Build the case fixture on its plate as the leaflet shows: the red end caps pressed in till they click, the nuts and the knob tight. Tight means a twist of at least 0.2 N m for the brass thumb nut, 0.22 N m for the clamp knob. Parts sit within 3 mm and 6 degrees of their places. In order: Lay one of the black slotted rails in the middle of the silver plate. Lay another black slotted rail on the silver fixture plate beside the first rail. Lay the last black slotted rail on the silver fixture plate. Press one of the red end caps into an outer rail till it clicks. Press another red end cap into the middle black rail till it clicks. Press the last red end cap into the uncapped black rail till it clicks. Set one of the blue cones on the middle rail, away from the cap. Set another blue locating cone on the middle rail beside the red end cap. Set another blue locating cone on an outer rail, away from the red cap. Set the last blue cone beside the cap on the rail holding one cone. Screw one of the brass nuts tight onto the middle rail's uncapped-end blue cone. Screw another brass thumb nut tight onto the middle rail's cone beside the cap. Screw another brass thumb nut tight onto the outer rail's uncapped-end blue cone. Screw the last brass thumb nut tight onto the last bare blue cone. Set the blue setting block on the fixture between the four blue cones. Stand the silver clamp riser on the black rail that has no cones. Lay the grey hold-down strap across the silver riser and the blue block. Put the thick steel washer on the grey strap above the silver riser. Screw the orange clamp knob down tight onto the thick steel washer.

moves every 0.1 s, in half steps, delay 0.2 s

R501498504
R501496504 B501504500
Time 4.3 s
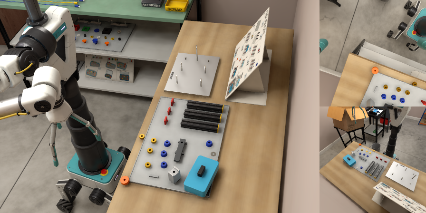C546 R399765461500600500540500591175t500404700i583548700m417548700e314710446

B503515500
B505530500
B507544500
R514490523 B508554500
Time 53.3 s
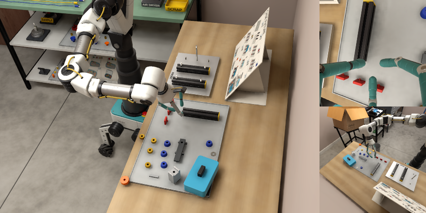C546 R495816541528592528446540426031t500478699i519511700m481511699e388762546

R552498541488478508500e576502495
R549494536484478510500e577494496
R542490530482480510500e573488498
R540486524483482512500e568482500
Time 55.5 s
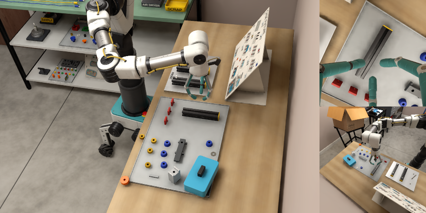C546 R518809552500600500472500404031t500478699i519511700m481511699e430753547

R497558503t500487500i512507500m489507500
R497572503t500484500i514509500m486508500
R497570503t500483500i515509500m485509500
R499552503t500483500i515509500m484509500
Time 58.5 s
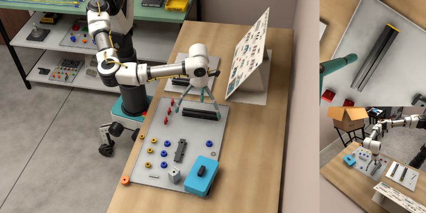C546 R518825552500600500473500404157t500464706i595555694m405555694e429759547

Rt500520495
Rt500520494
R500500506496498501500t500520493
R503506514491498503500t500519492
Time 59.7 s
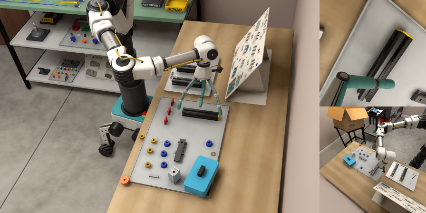C546 R520834560491594468475467409159t500538675i595555694m405555694e442760551

R502538518479500505500t500507490
R499538504488500502500t500504492
R497534497t500503493
R495526493498500501500
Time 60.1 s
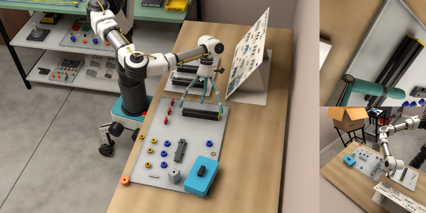C546 R521840564486586451477449417167t500551660i595555694m405555694e453763557

R496514495
hold
R498500501
hold
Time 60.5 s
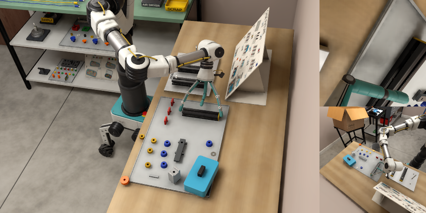C546 R521845563486586450478448417169t500554654i595555694m405555694e454765557

hold
Ri494496503m506496503
hold
Ri491494504
Ri487492506m506497503
Ri485492506m509496504
Rm513495506
Rm516494507
Rm519494507
Rm520495507
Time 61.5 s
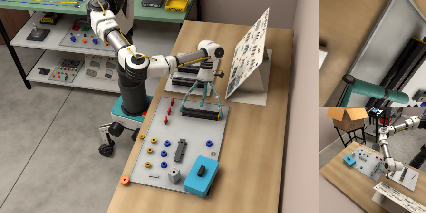C546 R521845563486585450477448418163t500554654i592551696m408552697e454765557

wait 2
R499484504
R499468504
R501452502
R501444502e497464492
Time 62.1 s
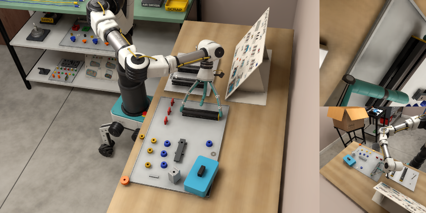C546 R521844563486585450478448417162t500554654i594549695m411550698e454765557

R499442503e500452494
R499442503e500444494
R499444503504500499500e493446492
R497452499511502496500e481460488
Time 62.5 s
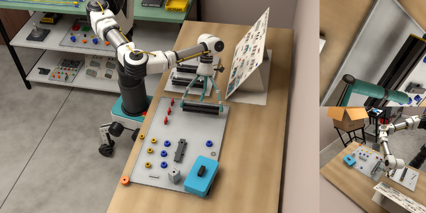C546 R521835563486586450478448417161t500554654i594548695m412550698e454759556

R495462491525502493500
R492474484537502489500
R491484480547500488500
R490490478550500487500
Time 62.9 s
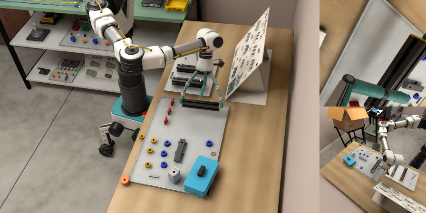C546 R521828562488590459476457413161t500554654i594548695m412550698e451752554

R490492478552500486500
R492494477554500483500
R492496477554500483500
R492496477554500483500
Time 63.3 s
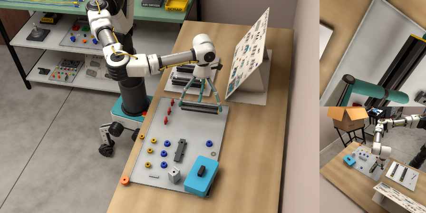C546 R520827560496599488474487404161t500554654i594548695m412550698e437753549

R490498478552500484500
R490498478552500484500
R491500480550500485500
R493502481546502486500
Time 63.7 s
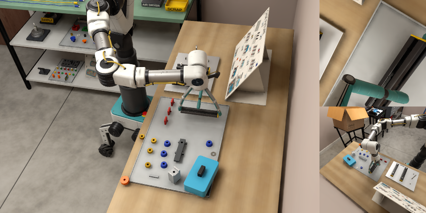C546 R519827558505598521474521406161t500554654i594548695m412550698e427758546

R495506485537502489500
R495506491525500491500
R497504497513500495500
hold
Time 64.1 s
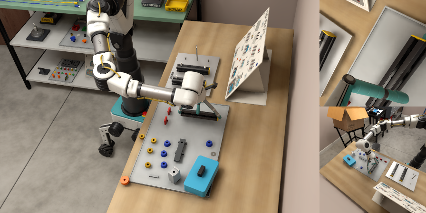C546 R518828556512588546476547415161t500554654i594548695m412550698e423763546

hold
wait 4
R498500505
R498502505
R497506503
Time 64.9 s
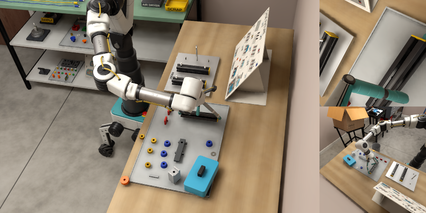C546 R518828556514586549477551417161t500554654i594548695m412550698e422764546

R499504503
R499504503
R499504503
R499504503
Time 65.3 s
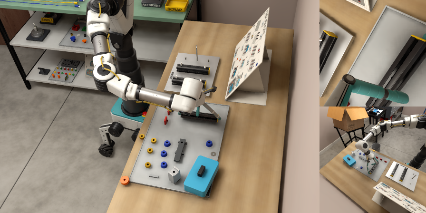C546 R518829556514586549477551417161t500554654i594548695m412550698e422765546

R499504503
hold
hold
hold
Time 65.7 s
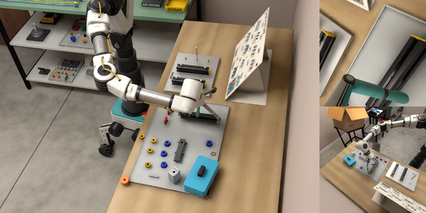C546 R518831556514586549477551417161t500554654i594548695m411550698e422765546

R499496504
hold
hold
hold
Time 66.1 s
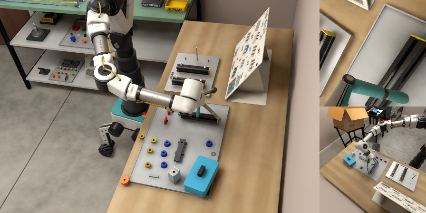C546 R518831556513586549477551417161t500554654i594548695m412550698e423765546

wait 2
Ri504503498m490506495
Ri506504497m485509492
Ri508505496m483510490
Ri505502498m493503496
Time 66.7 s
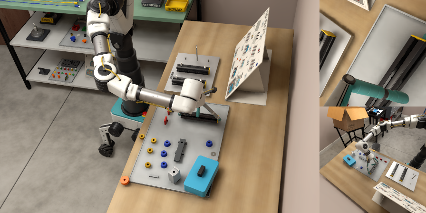C546 R518831556513586549477551417162t500554654i595549695m410550698e423765546

Ri498501501m504498502
R499498503i494501502m509496505
Ri494501502
Ri497501501
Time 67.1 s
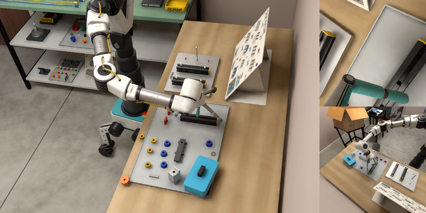C546 R518831556514586549477551417175t500554654i601553692m397558690e422765546

hold
hold
R497486499
R497472497
R496462495496500499500
